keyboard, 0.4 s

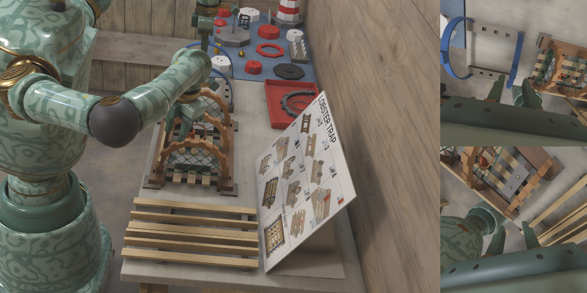R -41 769 1067, -14 98 12, 76 18 -62, 35. L 20 740 1483, 0 100 0, -3 0 -100, 36. Base. Camera 956, 6 60 80, 100 -9 0

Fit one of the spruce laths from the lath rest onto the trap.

R> d8 f2 s53 k2 e16 l2
